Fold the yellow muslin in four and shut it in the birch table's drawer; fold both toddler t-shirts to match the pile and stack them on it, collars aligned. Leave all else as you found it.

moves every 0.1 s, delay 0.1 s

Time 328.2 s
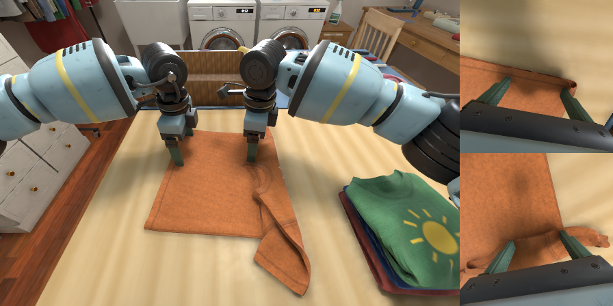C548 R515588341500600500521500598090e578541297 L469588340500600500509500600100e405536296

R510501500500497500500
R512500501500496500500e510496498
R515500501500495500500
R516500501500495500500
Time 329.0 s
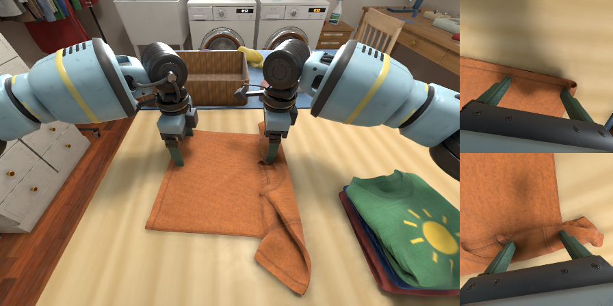C548 R527588341500600500509500600090e588541294 L469588340500600500509500600100e405536296

R517501501500495499500
R516500501500495500500
R514500501500496500500
R511500500500497500500
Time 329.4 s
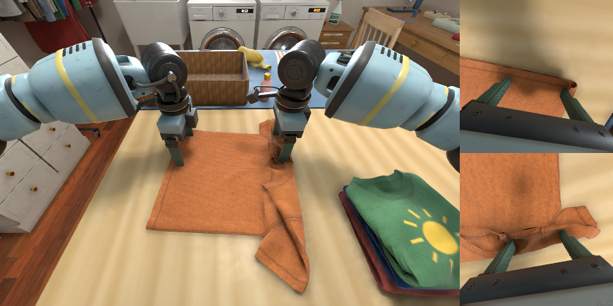C548 R534588341500600500501500600090e593541293 L469588340500600500509500600100e405536296

R507501500500497500500
R504501501
hold
hold
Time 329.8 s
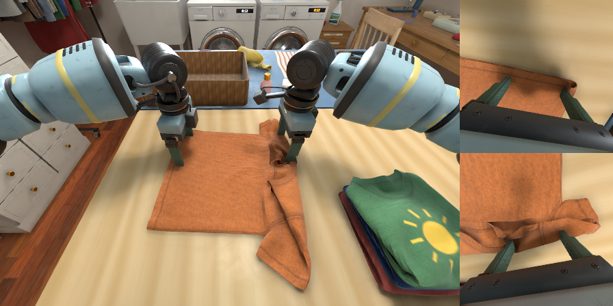C548 R537588341500600500497500600090e595541291 L469588340500600500509500600100e405536296

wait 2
R502501500
R504501500500499500500
R506501500
R507502500500498500500
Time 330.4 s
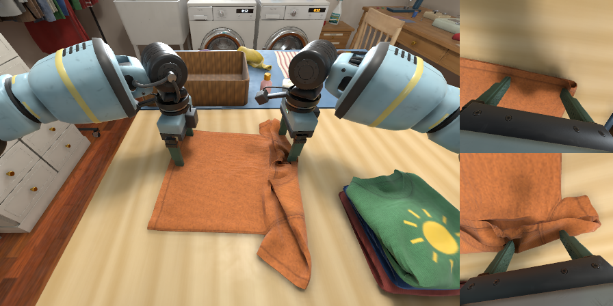C548 R538588341500600500497500600090e596541291 L469588340500600500509500600100e405536296

R508502501500497499500
R509501501500497499500
R511501501500497500500
R512501501500496500500
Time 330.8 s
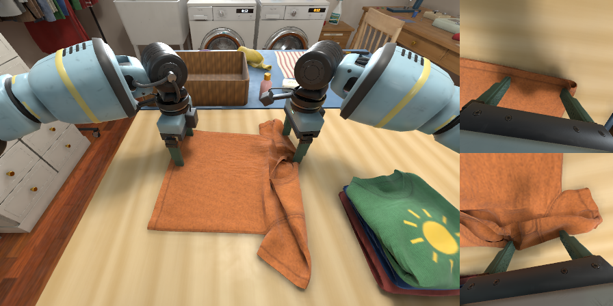C548 R542588341500600500493500600090e598541290 L469588340500600500509500600100e405536296

R512501500500494500500
R513500500500494500500e510496495
R513500501500494500500
R513500501500494500500
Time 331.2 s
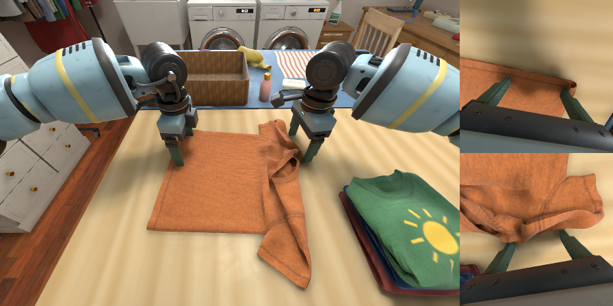C548 R548588341500600500484500599090e603540288 L469588340500600500509500600100e405536296

R512500501499494500500
R511500501500494500500
R511500501500495500500
R510501501500496500500
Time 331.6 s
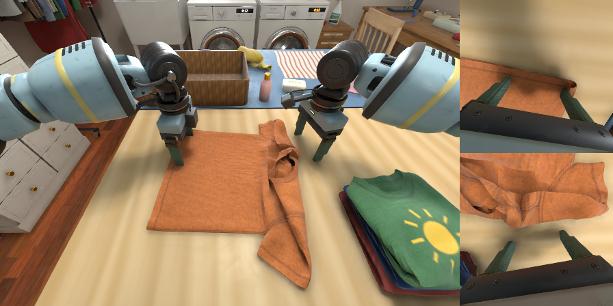C548 R553588341500600500475500597090e606541286 L469588340500600500509500600100e405536296

R508500501500496500500
R505500501500497500500
R503500501
hold
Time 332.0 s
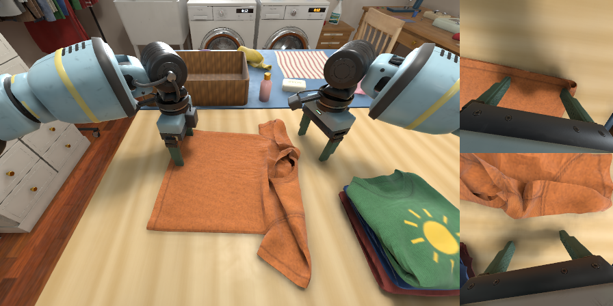C548 R555588342500600500471500596090e607541285 L469588340500600500509500600100e405536296

hold
hold
R498487499500496500492
R496474497500491500485
R495469496500488500500
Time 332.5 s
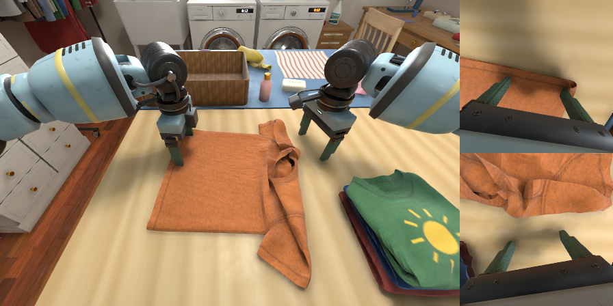C548 R555586341500600500469500595088e607540285 L469588340500600500509500600100e405536296

R494475496499488500495
R491485495499487500500
R488493492500486500494e498494501
R483498488500485500500
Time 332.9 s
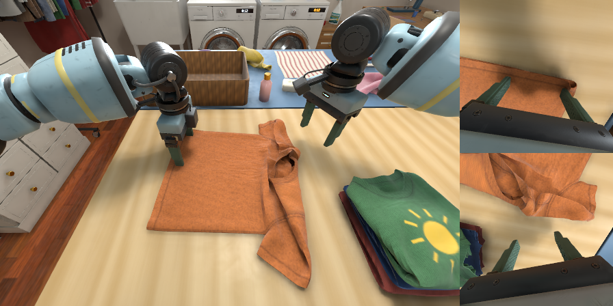C548 R552575339500600500450500587065e606535286 L469588340500600500509500600100e405536296

R479498486500484500495
R475499484500484500500
R474499483500484500495
R473499482500484500500
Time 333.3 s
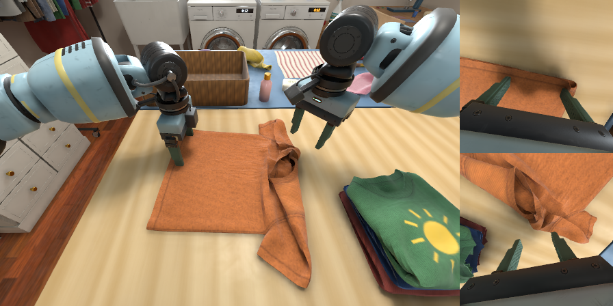C548 R542575332500600500431500572054e602535288 L469588340500600500509500600100e405536296

R474499483499485500495
R476500484499486500500
R478500485500488500495
R482500488500490500500e491497504
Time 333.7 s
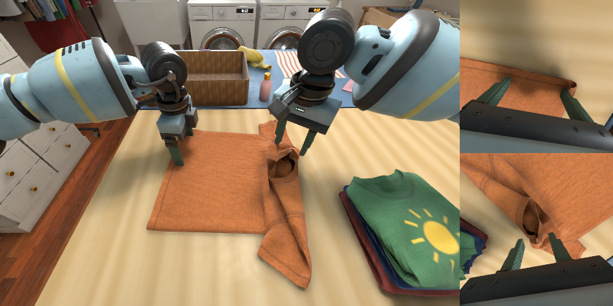C548 R532574325500600500417500555044e597535290 L469588340500600500509500600100e405536296

R487500492500492500500
R493500496
hold
hold
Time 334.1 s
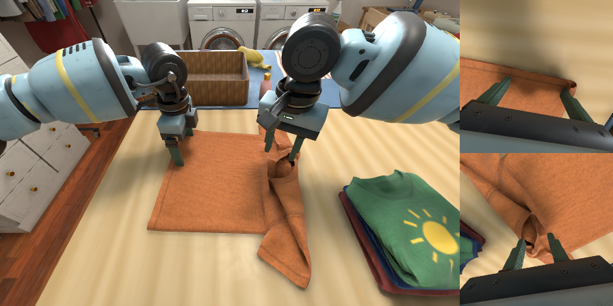C548 R527574322500600501412500548044e595534291 L469588340500600500509500600100e405536296

hold
R499504500500500500491
R499508500500500500483
R499511500
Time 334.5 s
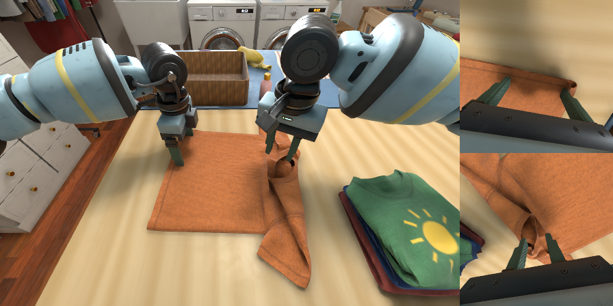C548 R526575322500600501412500548029e595535291 L469588340500600500509499600100e405536296

R499512500
R499513500
R499514500
R500514500
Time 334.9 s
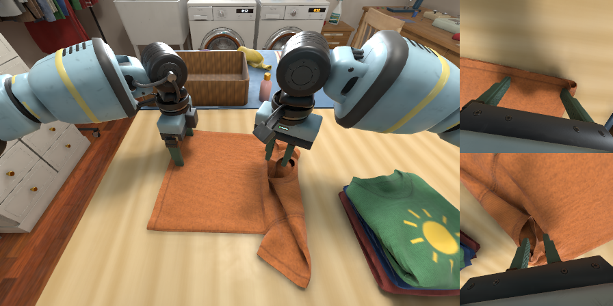C548 R526581322500600500412500548027e595537291 L469588340500600500509500600100e405536296

R500513500
R500511501
R500508501
hold
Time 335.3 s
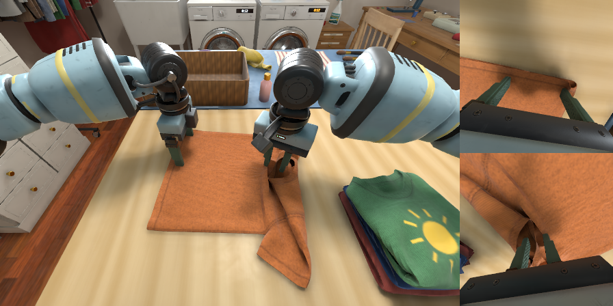C548 R526586322500600500412500548027e596541291 L469588340500600500509500600100e405536296

R500501500
R500500500500500500493
hold
hold
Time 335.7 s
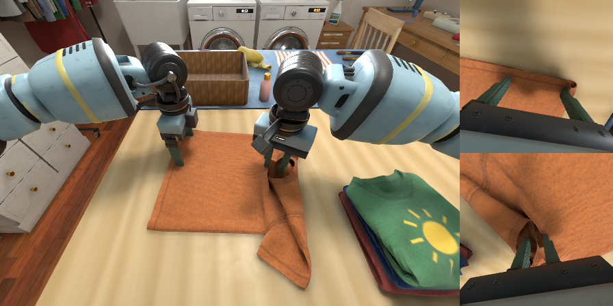C548 R526586322500600500412500548020e596541291 L469588340500600500509500600100e405536296

hold
R500500500500500500495
hold
hold
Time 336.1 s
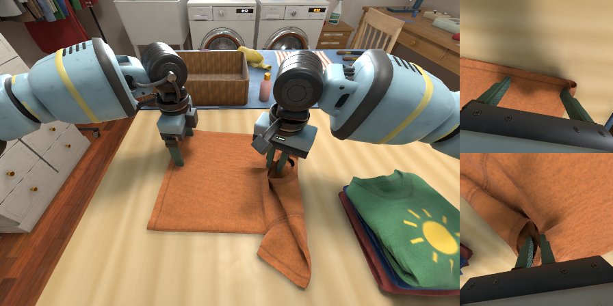C548 R526586322500600501412500548015e596541291 L469588340500600500509500600100e405536296

R500501501
R500501501500500500495
hold
R499500500
hold
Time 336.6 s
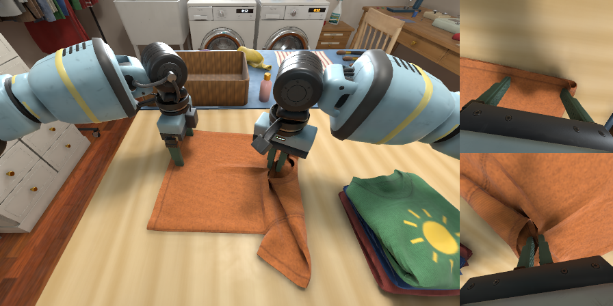C548 R526586322500600501412500548010e596541291 L469588340500600500509500600100e405536296

hold
R500500500499500500497
R500500500499500500497
hold
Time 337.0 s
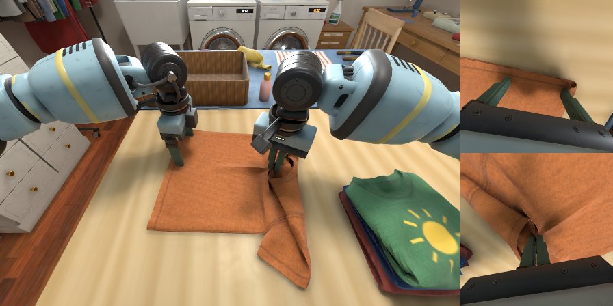C548 R526586322500600500412500548005e595541291 L469588340500600500509500600100e405536296

hold
R500500501500500500495
hold
hold
hold
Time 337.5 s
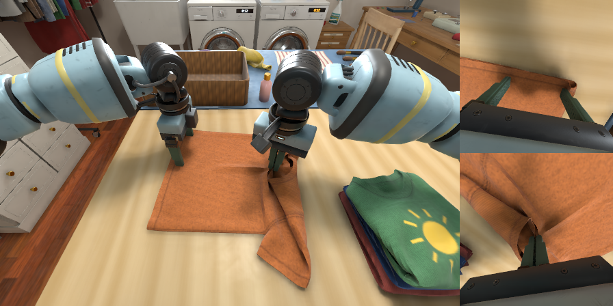C548 R526586322500600500412500548002e595541291 L469588340500600500509500600100e405536296

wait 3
R502494500500498500500
R503486499500496500500
R503480499500494500500
R503478499500493500500e502486499
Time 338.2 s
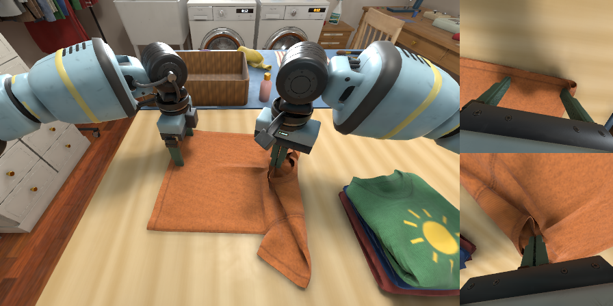C548 R527581322500600500410500543002e596539291 L469588340500600500509499600100e405536296

R504477499500493500500e504485498
R506479498500493500500
R508480498500492500500
R510481497500492500500e508485495
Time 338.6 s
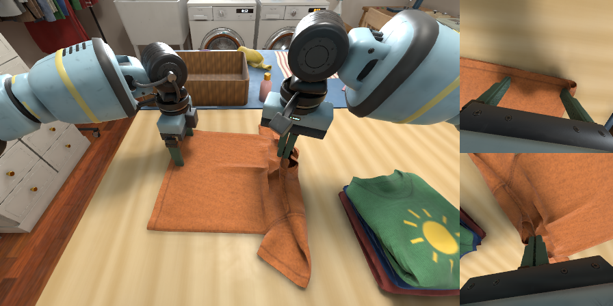C548 R529572321500600500405500533002e598533290 L469588340500600500509500600100e405536296

R513482496499491500500e512480492
R515484495499490500500e513483491
R516488496500491500500e512491492
R515492496500493500500e512499493
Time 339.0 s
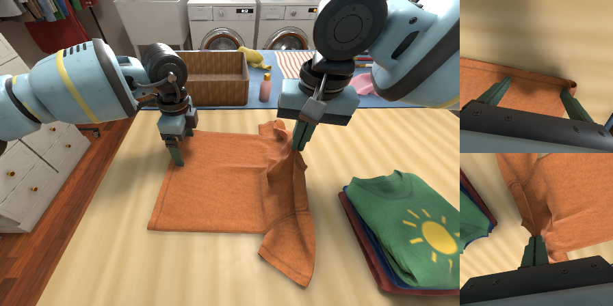C548 R535565319500600500402500520002e603527287 L469588340500600501509499600100e405536296

R513497497499494500500e510501494
R512501498500495500500e510503494
R511504498500496499500e510502494
R511505497500497499500e510504494
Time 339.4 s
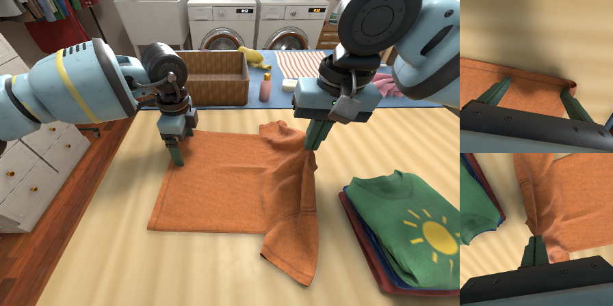C548 R541564317500600500401500512002e608527284 L469588340500600500509499600100e405536296

R509504498500498500500e508504495
R507504499500498500500e506503496
hold
hold
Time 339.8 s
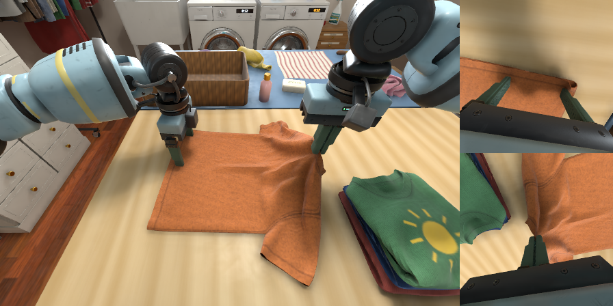C548 R544566317500600500400500509002e610529282 L469588340500600500509500600100e405536296

hold
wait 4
R503505500500500502500
R505509499500500504500
R507512499500500506500
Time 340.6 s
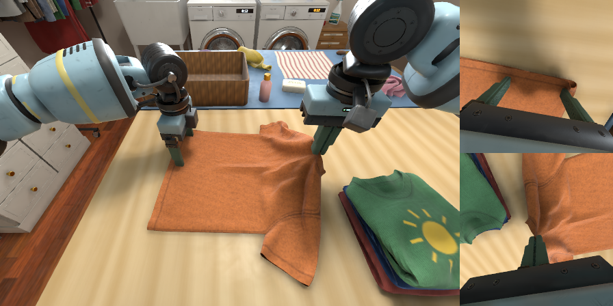C548 R544567317499600500400499509002e611529282 L469588340500600500509499600100e405536296

R507513500501500507500
R508514500501500507500
R507515499500500507500
R506516499500500507500
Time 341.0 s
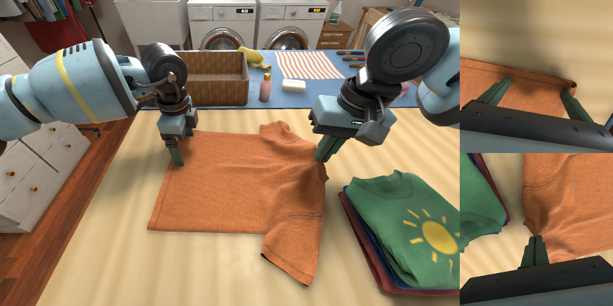C548 R547573316489599501401489509002e619536276 L469588340500600500509500600100e405536296

R504517499501500507500
R504519499501500508500
R503519500501500508500
R503516500500500506500
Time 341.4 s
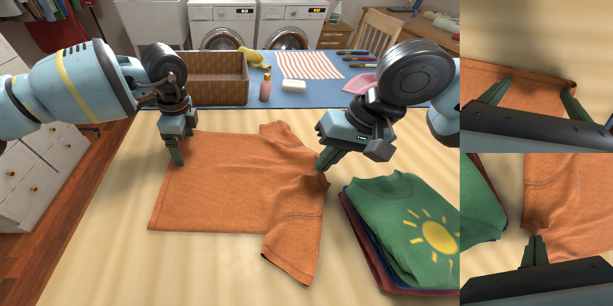C548 R550581316478597502403478509002e624541270 L469588340500600500509500600100e405536296

R502512500500500504500
R501507500
R500502500500500501500
hold
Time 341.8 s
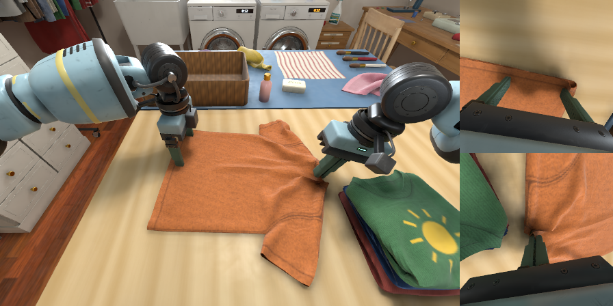C548 R550585316473596503404473509002e626543268 L469588340500600500509500600100e405536296

hold
hold
R500501500500500500510
R500501500500500500506
R501501500500500500504
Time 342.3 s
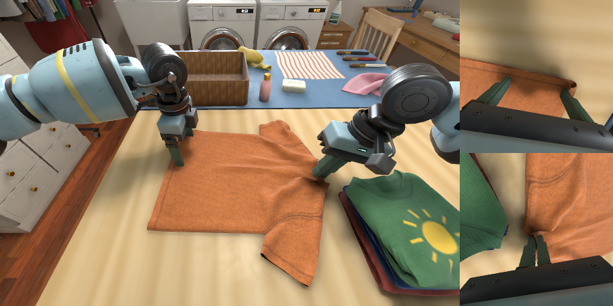C548 R550585315473596503404473509007e626544268 L469588340500600500509500600100e405536296

hold
R501501501500500500505
R501501501
R504501500
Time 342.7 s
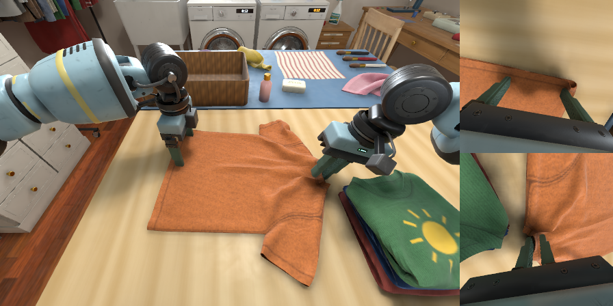C548 R551585316473596503404473509015e626544268 L469588340500600500509500600100e405536296

R507500500500500499500
R509498501500500498500e503494497
R510497502500500498500
R509495503499501497504
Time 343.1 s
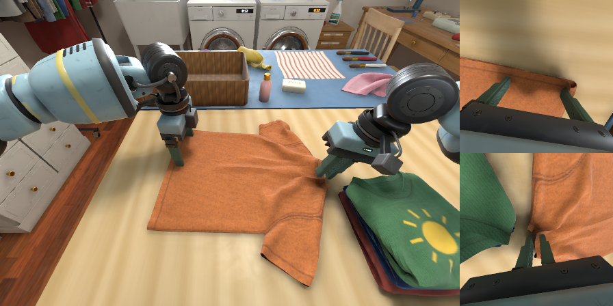C548 R554585316474597503404474509015e627543267 L469588340500600500509500600100e405536296

R507492504499504495500
R505488506498507493507
R504484507497511492500
R504483509497513492503
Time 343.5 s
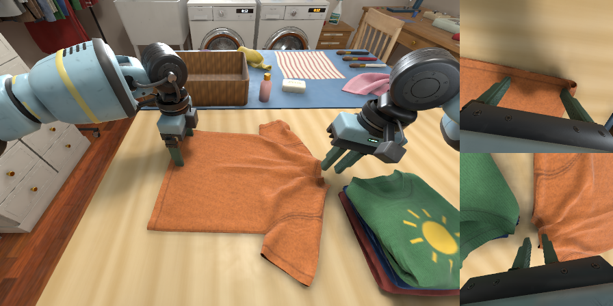C548 R557581317482598502403482517022e626540268 L469588340500600501509499600100e405536296

R503485510498514493500
R502488511498514494503
R501491512498514496500
R499493514499514498503
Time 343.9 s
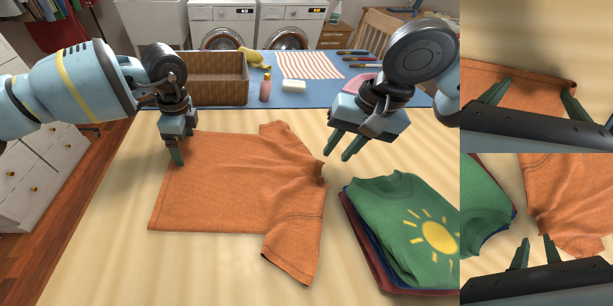C548 R558574322492600501409493540028e620535274 L469588340500600500509500600100e405536296

R498494516499514498500
R496494517499515498503
R494494519500516498500e487493511
R494495520500516498503e485492512
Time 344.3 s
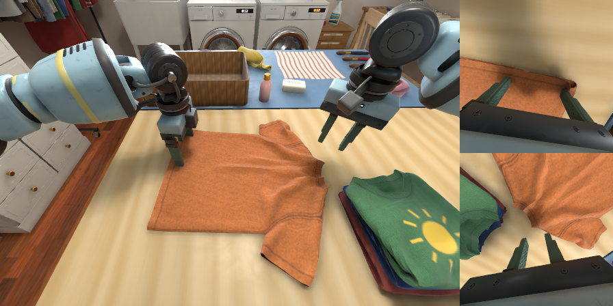C548 R556571330495600501420496560034e615533279 L469588340500600500509500600100e405536296

R493495521500516498500e484494512
R493495521500515499503e483495512
R493496521500515499500e482494512
R493497520500514499504
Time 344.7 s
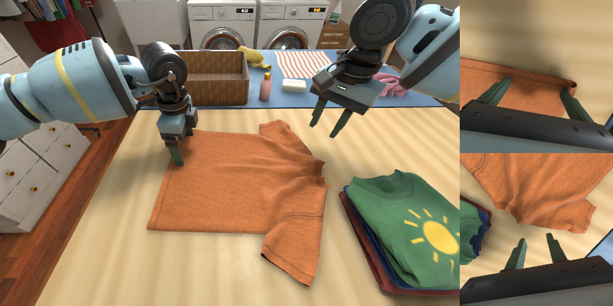C548 R554569337497600501433497575040e609531283 L469588340500600500509500600100e405536296

R492497519500514498500
R493497518500512499500
R493497516500511499500
R495498513500509499506
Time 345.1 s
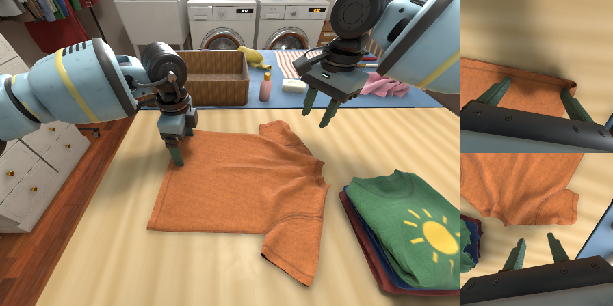C548 R551568345499600500449499586044e601529288 L469588340500600500509500600100e405536296

R496498511500507499500
R498499507500505499500
R499500503
R500501501500501500500
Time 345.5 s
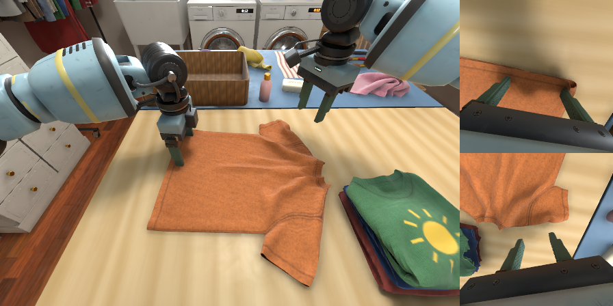C548 R549567349500600500458500591050e596528290 L469588340500600500509500600100e405536296

hold
R500500500
R498501502500502500500 L500498500500500500493
R494503507500505500500 L500489501
R490506511500509500500 L500483502500500500490
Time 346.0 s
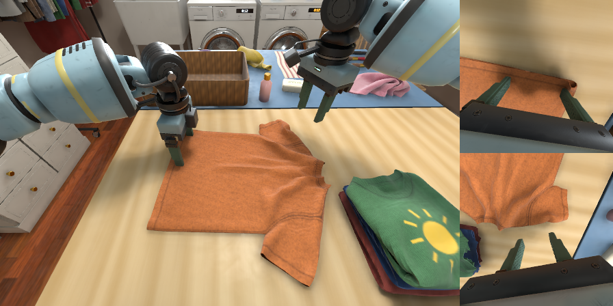C548 R549567350500600500460500592050e595528291 L469587340500600500509500600093e405535296

R488507514500512500500 L500481503500500500497
R487508515501513500500 L501486505500500500491
R486508517501514500500 L500493508
R486509517500514500500 L500499511500500500486
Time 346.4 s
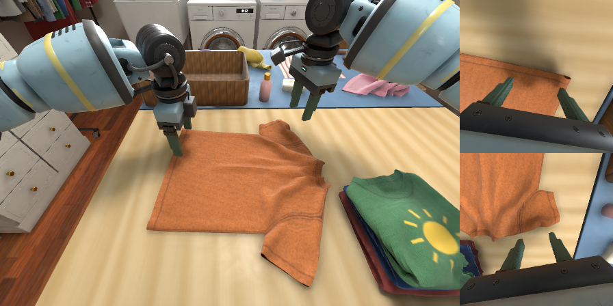C548 R544571356500600500477500597050e586529295 L469580342500600500509500600079e407533296

R486509515500514500500 L500500516
R488510513501512500500 L500501518500499500489
R491510511501510500500 L500500518
R492510508500508500500 L500500516500500500490
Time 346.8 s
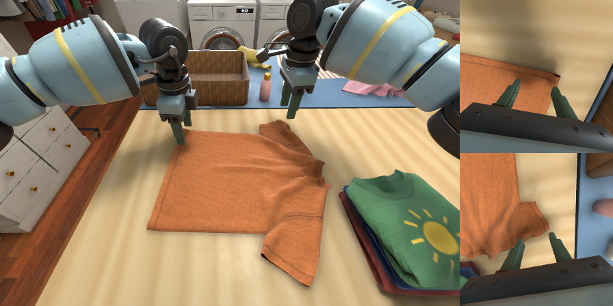C548 R538575362500600500496500600050e576531297 L469580348500600500508500600057e412533298

R493510505500506500500 L500500514
R495511504501504500500 L500502510
R496512503501503500500e495502502 L501505506
R497511502500503500500 L500507503
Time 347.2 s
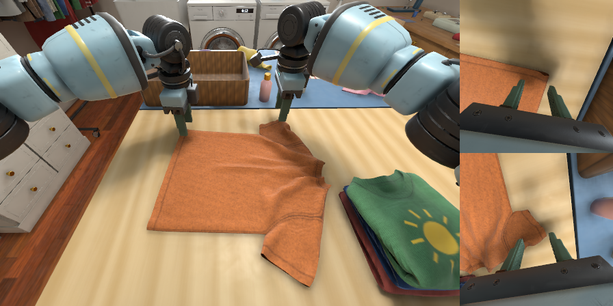C548 R536579364500600500504500600050e573533298 L469580353500600500508500600047e415533299

R497509502 L500509502
R498507502500501500500 L500507501
R499503501500501500500
L500500500
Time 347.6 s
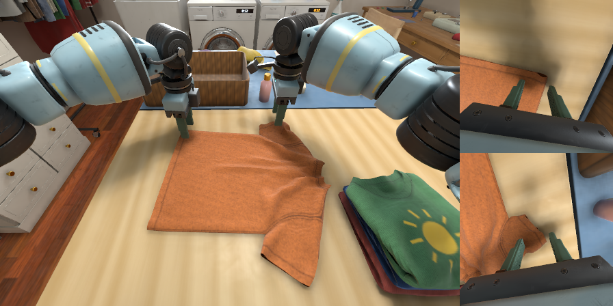C548 R535583365500600500508500600050e571534298 L469584354500600500509500600047e416535299

hold
hold
R500504499 L500503500
R500508499 L500506500
R500511499 L499509500
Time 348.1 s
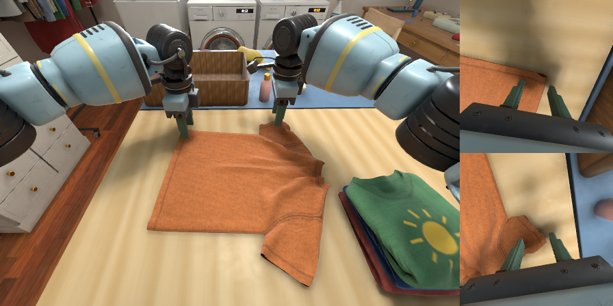C548 R534584365500600500508500600050e572535298 L469584354500600500508500600047e416535299

R500512499 L499509500
R499512498 L500508500
R499509499 L500506500
R500505500 L500504500
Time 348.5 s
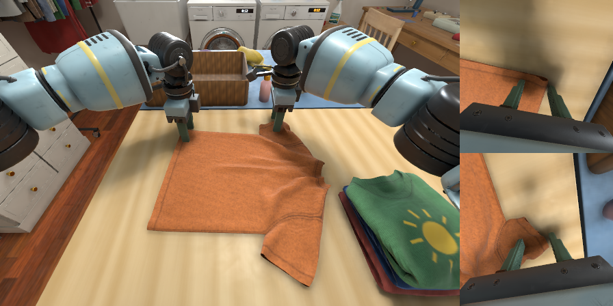C548 R534589364500600500508500600050e573538298 L469588354500600500508500600047e415537299

hold
hold
hold
R500502499 L500503499
R500502498500500500496 L500503498500499500496
